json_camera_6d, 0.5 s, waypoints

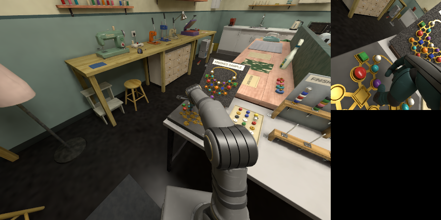R 174 -11 714, 0 74 68, 49 -59 64, 13, tips 15 21 90, 15 56 92, 5 37 55. Base. Head 8 42. Camera 528, 0 -74 -68
{"arm": {"position": [0.174, -0.011, 0.714], "rotation": [-0.872, -0.329, 0.363, 0.490, -0.589, 0.642], "gripper": 0.013, "thumb": [0.015, 0.021, 0.090], "index": [0.015, 0.056, 0.092], "middle": [0.005, 0.037, 0.055]}, "base": [0.000, 0.000, 0.000], "head": [0.140, 0.731]}

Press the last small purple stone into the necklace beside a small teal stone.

{"arm": {"position": [0.223, -0.061, 0.650], "rotation": [-0.836, -0.369, 0.407, 0.549, -0.564, 0.617], "gripper": 0.013, "thumb": [0.014, 0.021, 0.090], "index": [0.015, 0.058, 0.092], "middle": [0.005, 0.037, 0.062]}, "base": [0.000, 0.000, 0.000], "head": [0.140, 0.731]}
